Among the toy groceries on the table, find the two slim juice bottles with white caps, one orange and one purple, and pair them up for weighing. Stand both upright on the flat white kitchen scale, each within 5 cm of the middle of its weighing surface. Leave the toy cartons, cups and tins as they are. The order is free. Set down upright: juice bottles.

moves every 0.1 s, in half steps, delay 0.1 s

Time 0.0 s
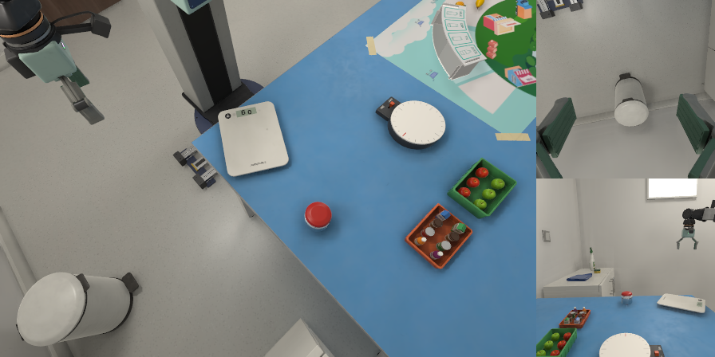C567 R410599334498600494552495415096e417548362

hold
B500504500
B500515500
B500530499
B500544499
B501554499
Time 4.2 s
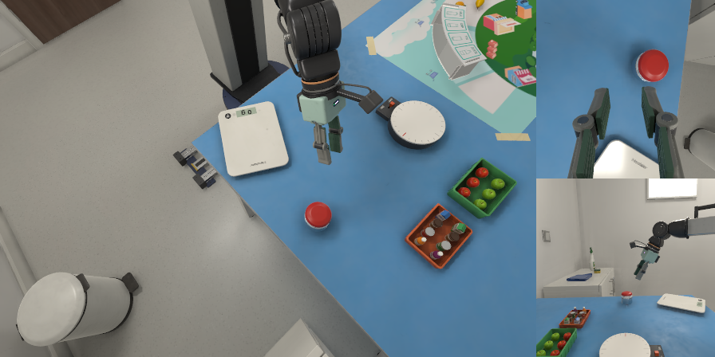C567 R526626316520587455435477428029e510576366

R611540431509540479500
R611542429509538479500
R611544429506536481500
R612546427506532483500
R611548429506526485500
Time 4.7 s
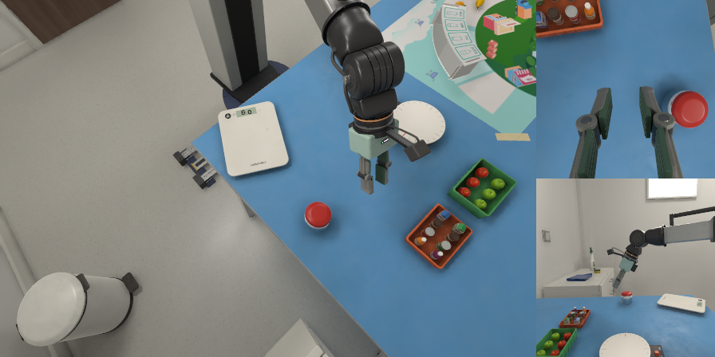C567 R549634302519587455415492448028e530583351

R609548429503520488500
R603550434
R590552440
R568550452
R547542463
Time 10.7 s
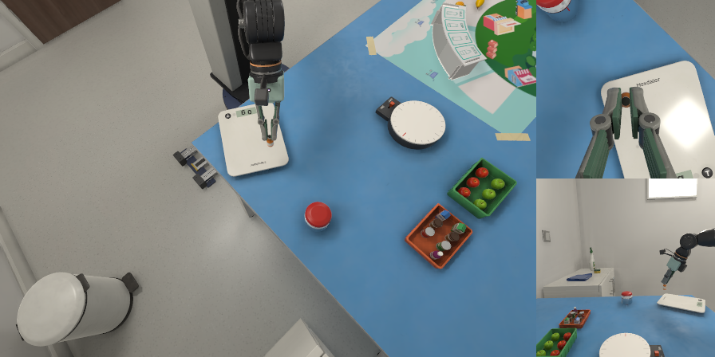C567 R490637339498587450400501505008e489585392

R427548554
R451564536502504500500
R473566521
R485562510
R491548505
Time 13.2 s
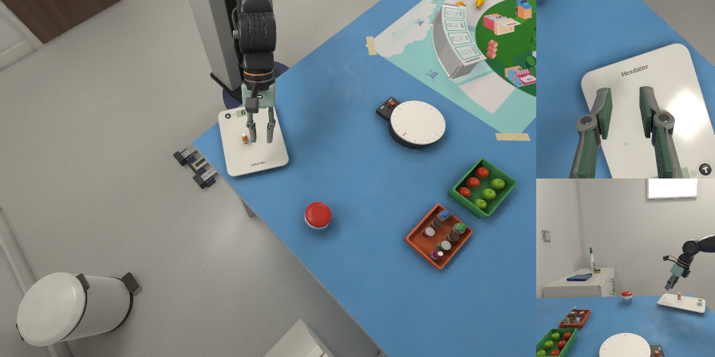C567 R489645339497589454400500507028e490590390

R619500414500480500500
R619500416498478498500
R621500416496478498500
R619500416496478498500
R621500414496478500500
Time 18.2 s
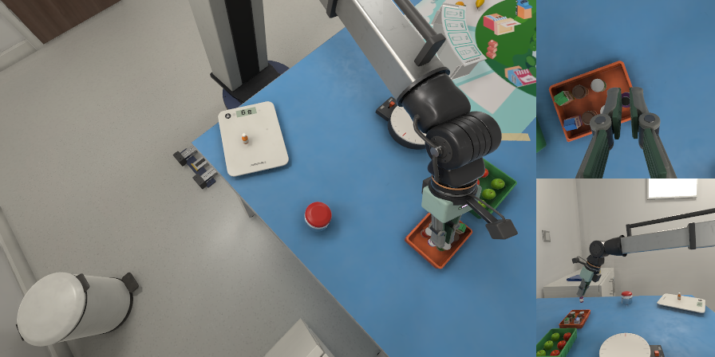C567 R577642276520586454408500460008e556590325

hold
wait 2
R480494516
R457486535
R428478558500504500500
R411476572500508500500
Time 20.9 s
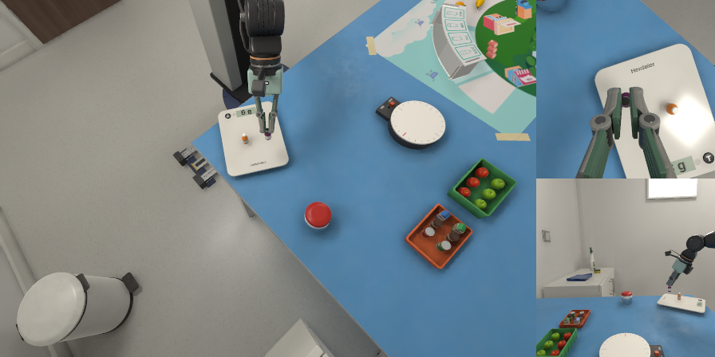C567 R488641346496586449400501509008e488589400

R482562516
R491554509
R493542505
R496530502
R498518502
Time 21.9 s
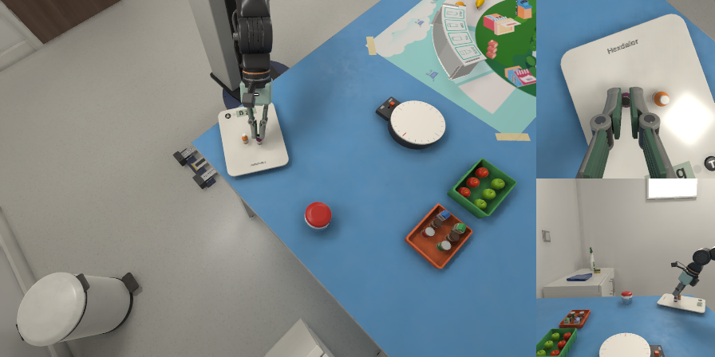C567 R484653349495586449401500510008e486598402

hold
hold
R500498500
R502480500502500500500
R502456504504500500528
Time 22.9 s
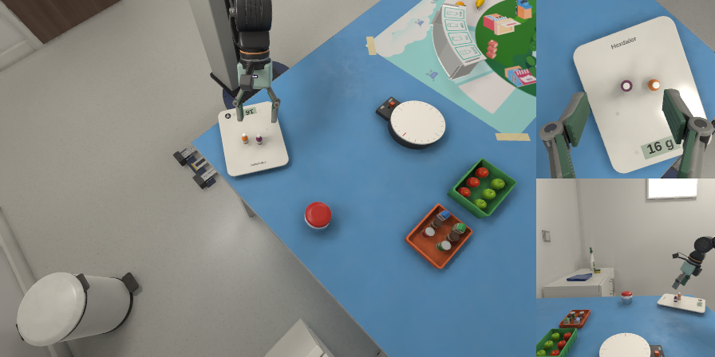C567 R485640353495589454401500510080e486586404

R505456539508500499500
R503474525
hold
hold
hold
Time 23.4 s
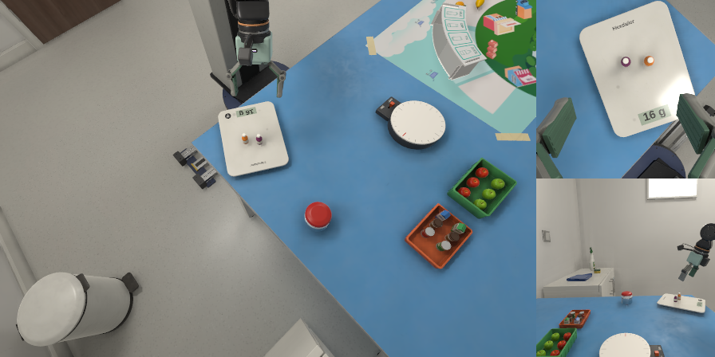C567 R486631361496591459401500510096e487578409

hold
hold
hold
hold
hold
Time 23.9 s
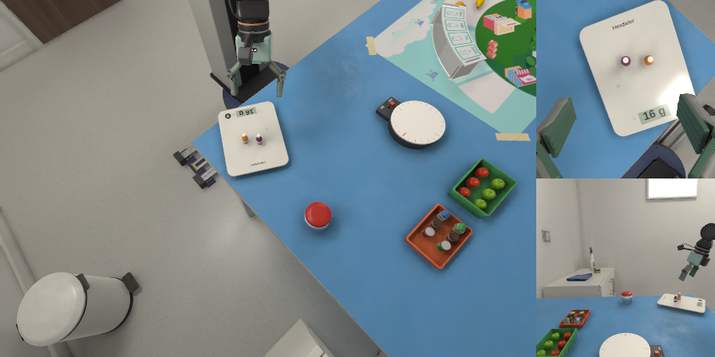C567 R486631361496591459401500510096e487578409

hold
hold
hold
hold
hold
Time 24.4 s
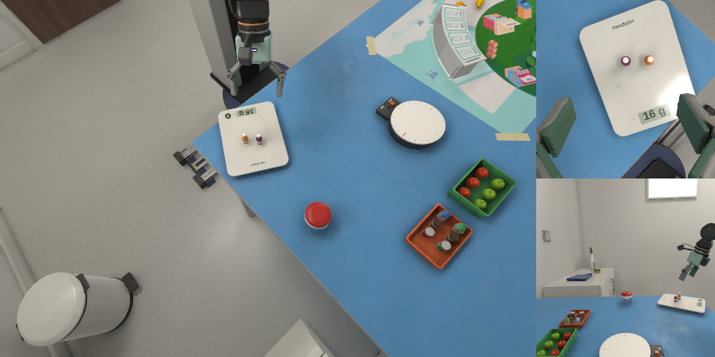C567 R486631361496591459401500510096e487578409

done
